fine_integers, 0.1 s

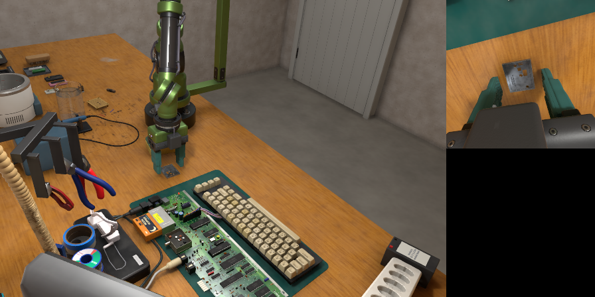R 252 -143 26, 0 -1 -100, -3 -100 0, 58. Camera 1039 -550 669, -67 50 -55, 57 82 5
25216,-14256,2559,31363,-412,31,5800

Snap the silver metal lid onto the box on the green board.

25271,-14065,1643,31384,-395,37,5800
